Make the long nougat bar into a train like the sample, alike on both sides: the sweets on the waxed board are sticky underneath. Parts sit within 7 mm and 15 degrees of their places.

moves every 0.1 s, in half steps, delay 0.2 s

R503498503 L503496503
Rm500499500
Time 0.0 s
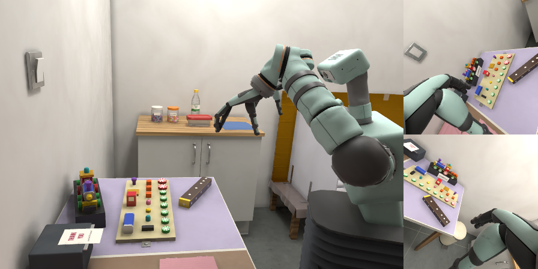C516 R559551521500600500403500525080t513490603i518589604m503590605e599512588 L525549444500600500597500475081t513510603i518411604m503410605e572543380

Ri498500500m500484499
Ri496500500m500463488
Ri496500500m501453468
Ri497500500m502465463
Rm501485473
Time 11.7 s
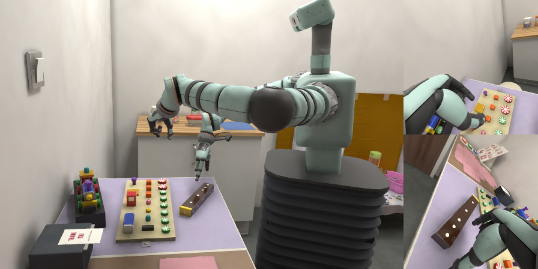C516 R505612517501600502462502407061t513489603i513589604m505537562e543556604 L471572483522590538589498454020t513483604i513438605m505463563e534533403

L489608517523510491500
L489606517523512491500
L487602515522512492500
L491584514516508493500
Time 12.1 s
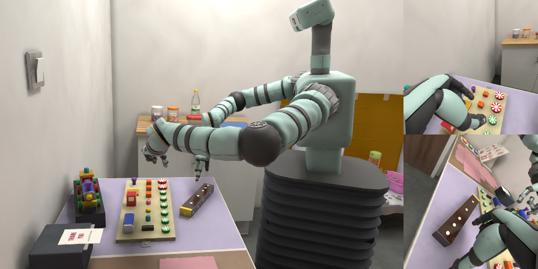C516 R505612517501600502462502407061t513489603i513589604m505537562e543556604 L468597486533579551584500446020t513483604i513438605m505463563e532555409

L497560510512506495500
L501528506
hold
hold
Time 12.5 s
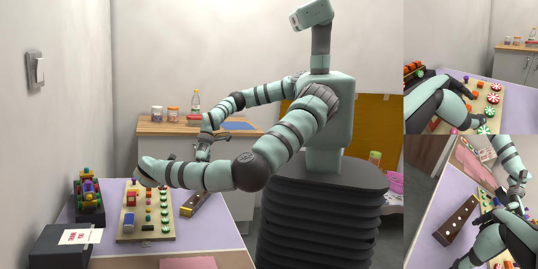C516 R505612517501600502462502407061t513489603i513589604m505537562e543556604 L467613489540570559581503441020t513483604i513438605m505463563e531568418

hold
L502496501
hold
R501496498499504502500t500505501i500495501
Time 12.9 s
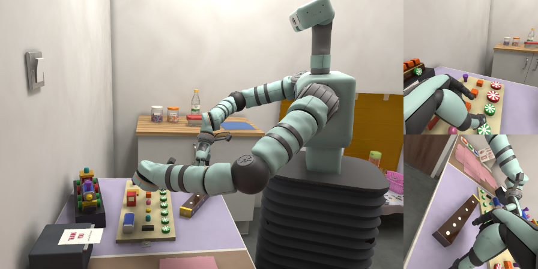C516 R505612517501600502462502407061t513489603i513589604m505537562e543556604 L467614489540571558581503441020t513483604i513438605m505463563e531568418

R501496496497512500500t500511501i500490501
R500496490496522499500t500512501i500488501
R500496484496530499500t500506501i500495501
R501496483494536498500t501519500i501481500m500500498
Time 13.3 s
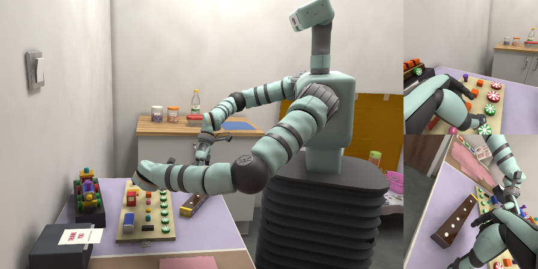C516 R505611516501600500454501411046t513499605i513579605m505537562e543557603 L466614489540571558581503441020t513483604i513438605m505463563e531568418

R501496483493538499500t500504500i500496500m501500500
R500496482493538499500m500500501
R500498482493538499500
R501496480493536499500
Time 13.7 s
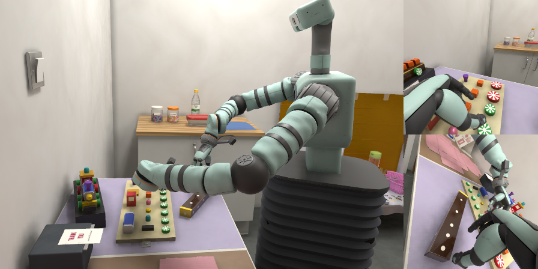C516 R504611511502600495431498428034t513507605i513571606m505537562e544561600 L466614489540571558581503441020t513483604i513438605m505463563e531568418

R500496482494536498500
R500496482494538498500
R500496482493538499500
R501498483493538499500
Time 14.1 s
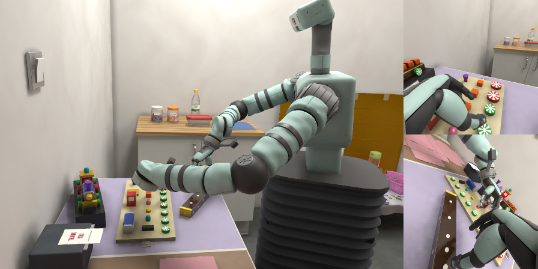C516 R504611507502599490414496450037t513505605i513573606m505537563e545567595 L466614489540571558581503441020t513483604i513438605m505463563e531568418

R502496481493536499500
R501496480494536498500
R500498482494538498500
R500496482493538499500
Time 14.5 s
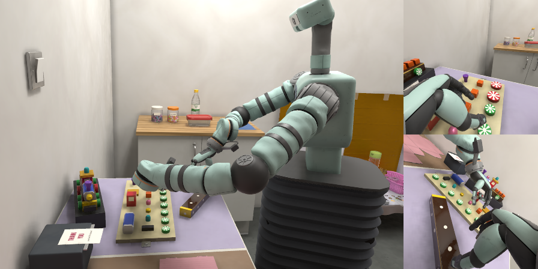C516 R503611502500599484403496476037t513505605i513573606m505537563e547572587 L466614489540571558581503441020t513483604i513438605m505463563e531568418

R501496480493536499500
R502496481496536499500
R502496481496538499500e499498455
R502498481493538499500e486478460
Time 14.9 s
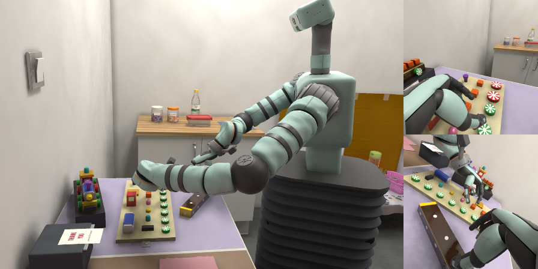C516 R503611497496598480400497505037t513505605i513573606m505537563e549577577 L466614489540571558581503441020t513483604i513438605m505463563e531568418

R500496482493538499500e485472462
R500496484494532498500e487472463
R502496488496524499500e487474471
R501496493497516500500e490480481
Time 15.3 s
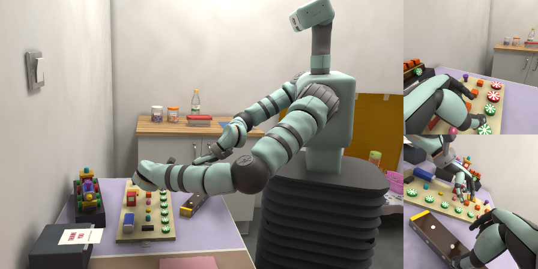C516 R502611493492597477405500532037t513505605i513573606m505537563e547572569 L466614489540571558581503441020t513483604i513438605m505463563e531568418

R503496497
hold
hold
hold
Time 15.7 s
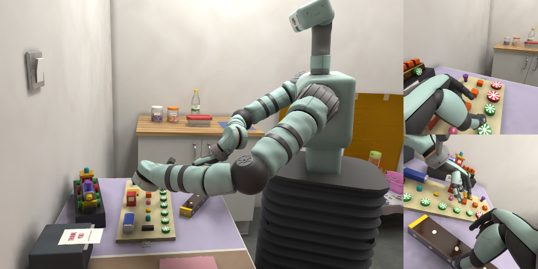C516 R502611492490597477408500538037t513505605i513573606m505537563e545570566 L466614489540571558581503441020t513483604i513438605m505463563e531568417

R503506503e498494499
R503518503e496490499
R504528501e493486499
R504534501e491486498
R503530503e495488496
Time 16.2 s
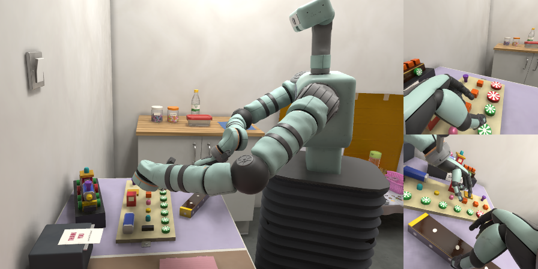C516 R502614492490597477408500538037t513505605i513573606m505537563e545568566 L466614489540571558581503441020t513483604i513438605m505463563e531568418

R503524503e498492496
R503516503e500498497
R502512501e500502497
Re501502498
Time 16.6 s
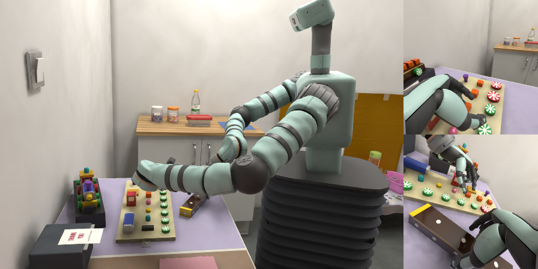C516 R502621492490597477408500538037t513505605i513573606m505537563e544566566 L466614489540571558581503441020t513483604i513438605m505463563e531568418

hold
hold
hold
Rt500503500i500496500
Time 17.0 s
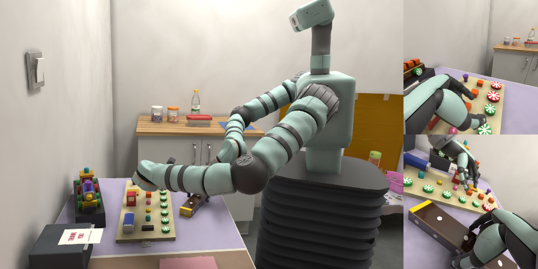C516 R502622492490597476408500538037t513505605i513573606m505537563e544567566 L466614489540571558581503441020t513483604i513438605m505463563e531568417

hold
Rt500503500i500496500
Rt500503500i500495500
Rt500503500
Rt500503500i500495500
Rt500504500i500495500
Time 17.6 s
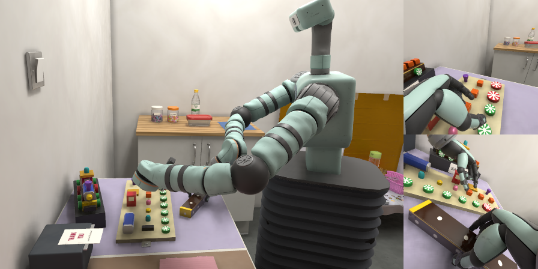C516 R502622492490597476408500538031t513509605i513567606m505537563e544567566 L466614489540571558581503441020t513483604i513438605m505463563e531568417

Rt500504500i500495500
Rt500504500i500497500
Rt499500500i500499500
Rt500504499i500495499m500500499
Rt500509499i500491498m500500497
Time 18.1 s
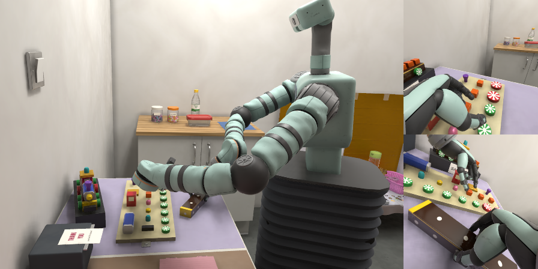C516 R502622492490597476408500538023t513513605i513561605m505537561e544567566 L466614489540571558581503441020t513483604i513438605m505463563e531568417

Rt501510499i501490498
Rt501510499i501490498m500500497
Ri501490498m500500497
hold
Rm501500497
hold
hold
Rm500500498
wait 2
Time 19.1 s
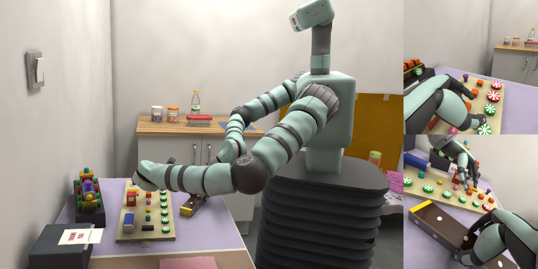C516 R502622492490597476408500538023t513513605i513561605m506537554e544567566 L466614489540571558581503441020t513483604i513438605m505463563e531568417

R504492501m500501498
R504486501
R502476507e491484508
R502466517e485474519
R503468537e487482538
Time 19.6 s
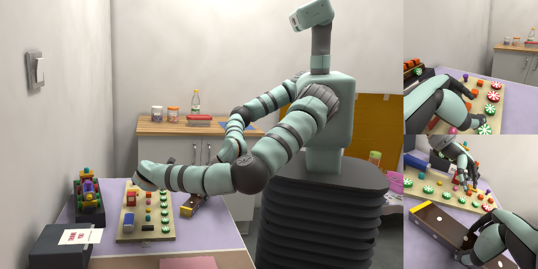C516 R502620492490597477408500538024t513513605i513561605m506538553e543565566 L466614489540571558581503441020t513483604i513438605m505463563e531568417

R506480562e492494560
R505496566e496500564
R503510549e501504545
R503518528e504506524
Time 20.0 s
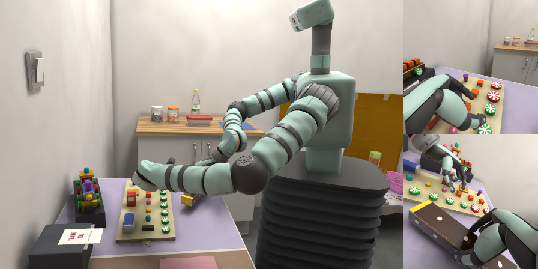C516 R503617503490597476408500538024t513513605i513561605m506538553e541563578 L466614489540571558581503441020t513483604i513438605m505463563e531568418

R503518513500500500500
R502516504
R503512500
R504504501
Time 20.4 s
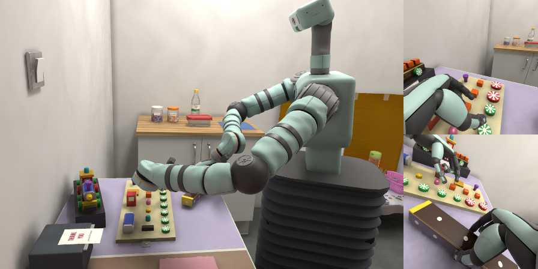C516 R503621507490597476408500538024t513513605i513561605m506538553e542565581 L466614489540571558581503441020t513483604i513438605m505463563e531568417

R503498503t500510498
hold
hold
R502498501t500508499i501492499 L502500501
Rt500503500i500497500 L502504501
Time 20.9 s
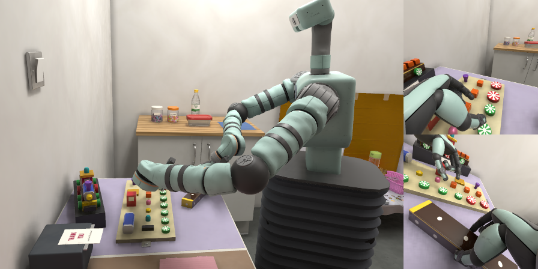C516 R503622507490597476408500538023t513513604i513561605m506538553e542566581 L466614489540571558581503441020t513483604i513438605m505463563e531568417

Rt500499500i500501500
Rt500499500i500501500 L502498501
Rt500498500i500502500
R503494503t500498500i500502500
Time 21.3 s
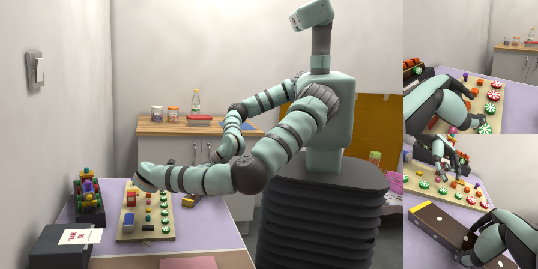C516 R503622507490597476408500538026t513512604i513563605m506538553e542566581 L466615489540571558581503441020t513483604i513438605m505463563e531568418

R505486504t500495500i500507500m500500501
R505476507500498500500t500490500i500512500m500499505
R505468507502488501500t500486500i500516500
R505466507504478501500t500484499i500517499m500500505
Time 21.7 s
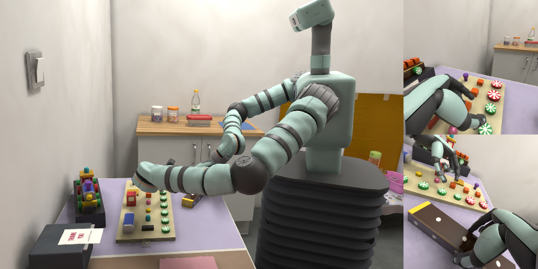C516 R503620508490597476407500538034t513507605i513570606m506538554e542565582 L466615489540571558581503441020t513483604i513438605m505463563e531568418

R504472508506472502500t500487498i500513498m500500505
R503482505506466502500t500493499e490470525
R503486503506464502500m500499503e491470524
R502488504506464502500e494474523
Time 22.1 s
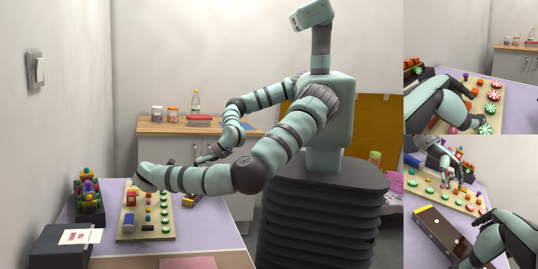C516 R504615509494597478402498518059t513490603i512588604m506537561e540559587 L466615489540571558581503441020t513483604i513438605m505463563e531569418

R503490505506464502500
R503490505506464502500
R505492507507464501500
R505494509507464501500
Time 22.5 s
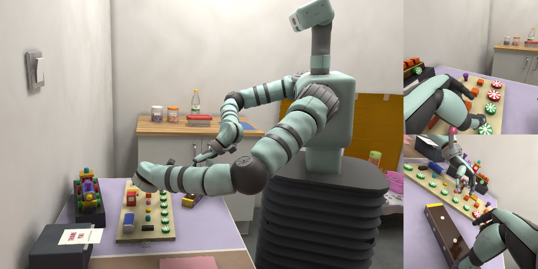C516 R504613510497598482401495490060t513489603i512588604m506536562e539554592 L466615489540571558581503441020t513483604i513438605m505463563e531568418

R505494509506462502500
R505496509504462501500
R505496509504464501500e497470513
R505496509506464502500
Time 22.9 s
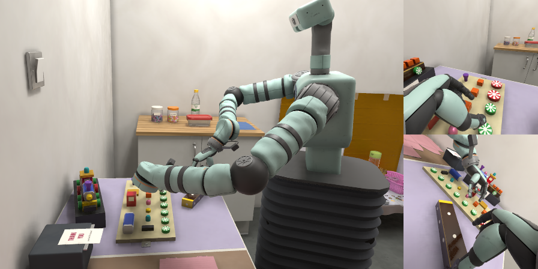C516 R505613511501599487408496462060t513490603i512588604m506536562e538549597 L466615489540571558581503441020t513483604i513438605m505463563e531568418

R505496509506464502500
R506496508506464502500
R506496508507464501500
R505496509507464501500
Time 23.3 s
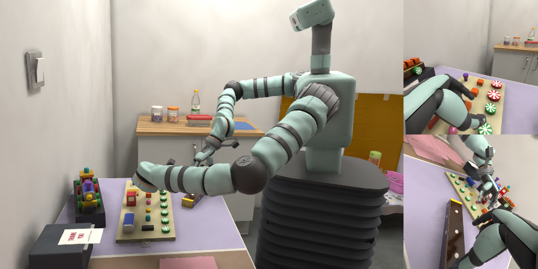C516 R505613513502600492422496438060t513490603i512588604m506536562e538543599 L466615489540571558581503441020t513483604i513438605m505463563e531568418

R505496509506464502500
R508496509506464502500
R508496509507464501500
R505496509506464502500e492442472
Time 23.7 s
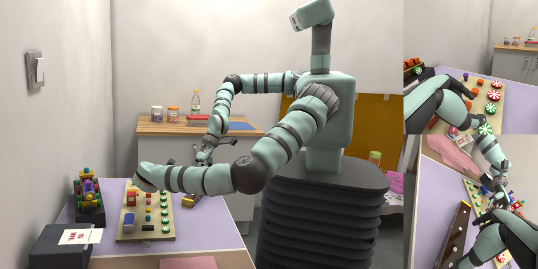C516 R506613515502600497442499419060t513490603i512588604m506536562e537534599 L466615489540571558581503441020t513483604i513438605m505463563e531568418

R505496507506470502500e493452471
R505496507504480501500e497468479
R505496504502490501500e499482489
R506496502502496501500
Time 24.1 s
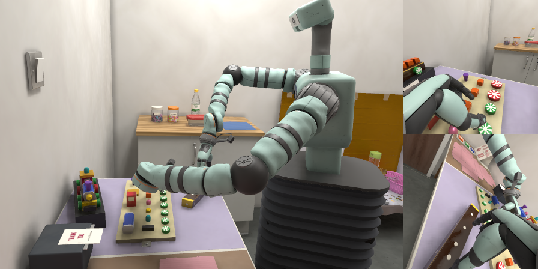C516 R507612517501600501460502408060t513490603i512588604m506536562e535525594 L466615489540571558581503441020t513483604i513438605m505463563e531568418

hold
R504498501
hold
hold
hold
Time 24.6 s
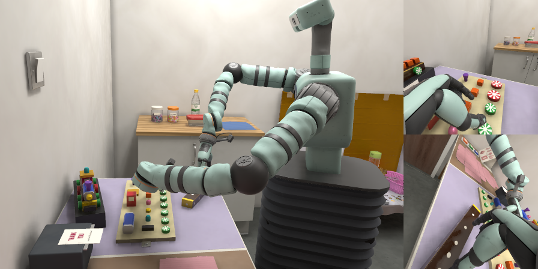C516 R507612517501600502462502408060t513490603i512588604m506536562e535524593 L466615489540571558581503441020t513483604i513438605m505463563e531568418

L503494503
R507498501 L505494504
hold
L504496501
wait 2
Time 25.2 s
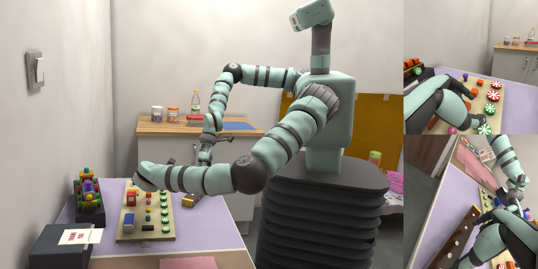C516 R507612517501600502462502408060t513490603i512588604m506536562e535524593 L467614489540571558581503441020t513483604i513438605m505463563e531568418

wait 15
R504506501 L507500511
R504514501 L511506522
R504522501 L517512532
R503524503 L521516538502500501500
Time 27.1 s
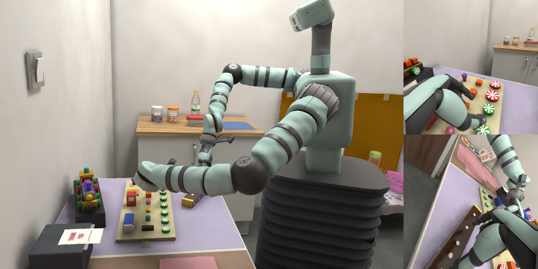C516 R507614517501600502462502407060t513490603i512588604m506536562e535525593 L468615491540571558581503441020t513483604i513438605m505463563e531569418

R504520501 L517518532
R504514501 L512518523e495510512
R504508501 L508514512e495504509
R503506503i501500500 L503508505e498506509
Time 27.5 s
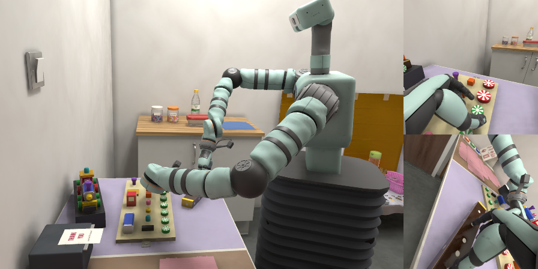C516 R507619517501600502462502407060t513490603i512589604m506536562e535530592 L471620498540570559581504441020t513483604i513438605m505463563e531572420

L502504501
R503506500
hold
hold
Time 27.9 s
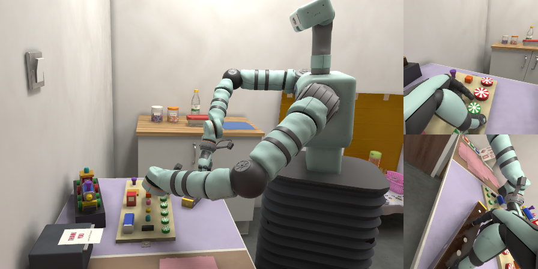C516 R507619517500600501462501408061t513489603i513589603m506536562e535531593 L471622499540570559581504441020t513483604i513438605m505463563e531573421

hold
Ri501499500
L500498500
hold
Ri501497501
Ri501495502
Ri501493502
Ri501492502
Ri501490503
Rt500502501i501489503
Ri501488503
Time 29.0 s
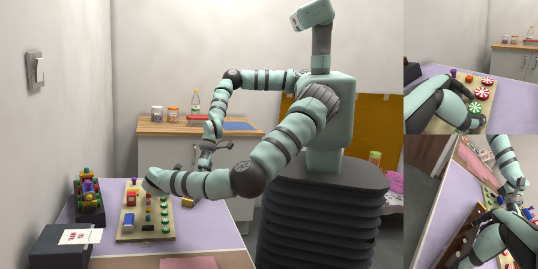C516 R507619516500600500462500408060t513489603i513587604m506536562e535531593 L471622498540570559581504441020t513483604i513438605m505463563e531573421

Ri501487503
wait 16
L500498500t500495500i500504500
Ri502488503
L502498501t500495500
Lt500496500i500504500
Lt499496500
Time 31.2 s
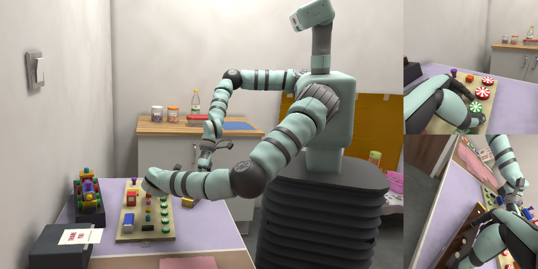C516 R507619516500600500462500408059t513490603i513586605m506536562e535531593 L471622498540570559581504441014t513479604i513441605m505463563e531573422

Ri501488502 Lt499501500i499504500
Li500504500
R506508505504500498500t500501500 Li500504500
Lt500496499i500502499
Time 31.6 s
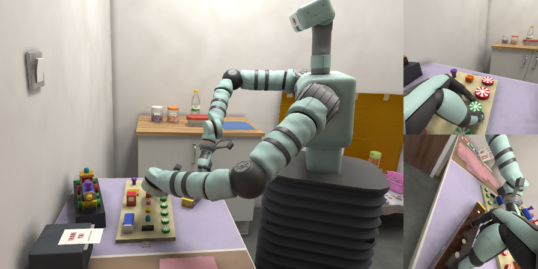C516 R507619516500600500462500408058t513490603i513585605m506536562e535531593 L471622498540570559581504441012t513478605i513445605m505463563e531573422

Lt501492498i501505498m500500498
L500496503i501505498m500500497
L497494503
Rt500500499 L496492505m500500497
L495492506i500505499
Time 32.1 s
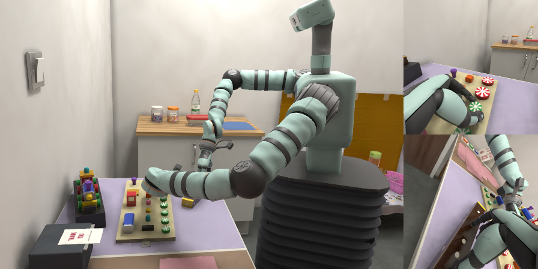C516 R507619516500600500462500408058t513490603i513585605m506536562e535531593 L470622498540570559581504441009t513477604i513446605m505463560e531573422

L498486506499502502500m500500497
Rt500500501 L503478503498504506500
L511470496496510517500
Rt500500501 L522466492493516528500m500500498
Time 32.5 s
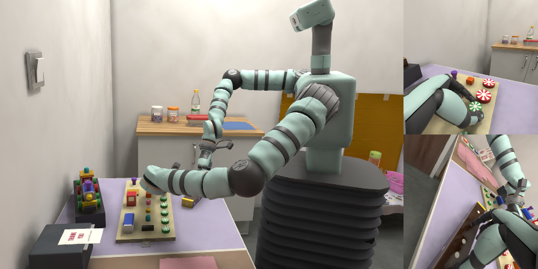C516 R507619516500600500462500408058t513490602i513585605m506536562e535531593 L470620499540571558580504440009t513476604i513445605m505463557e530571422

Ri500489502 L534470487493520531500
L540476483493520531500
Rt500499500 L544478482493520531500
L545480483491520529500
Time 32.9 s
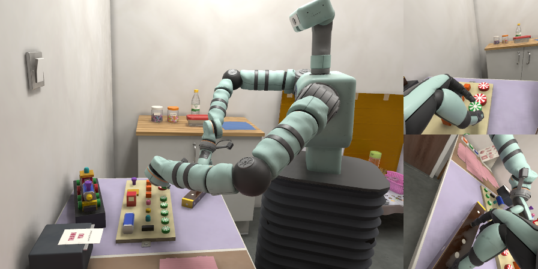C516 R507619516500600500462500408058t513490603i513585605m506536562e535531593 L475614496531581550570516431009t513476604i513445605m505463555e534568414

L544482484491520529500
L544482484493520531500
L544484487493520531500
Ri501489502 L546490491491520529500
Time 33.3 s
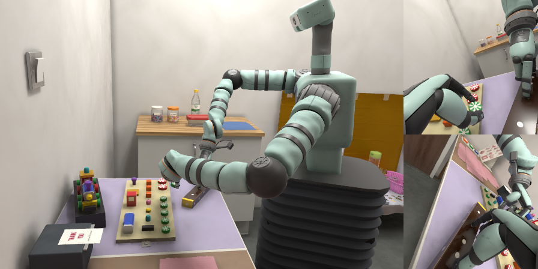C516 R507619516500600500462500408059t513489603i513585605m506536562e535531593 L484611492517590541554526420009t513476604i513445605m505463555e541565406

L548492495491520529500
L548494498493520531500
L547500503493520531500
L546502507493520531500
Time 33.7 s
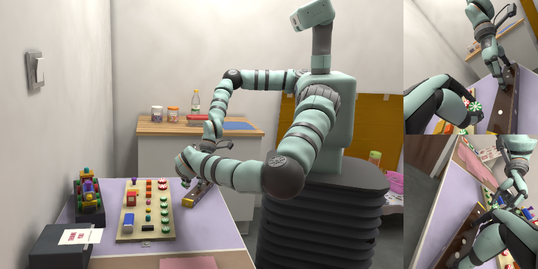C516 R507619516500600500462500408059t513489603i513585605m506536562e535531593 L493609490501594533534531411009t513476604i513445605m505463555e548562401

L548506511493520531500e519496490
L550508515491520529500t499495499m500499499e518500491
L550510518490518531500
Rt500501500 L549514520492518532500
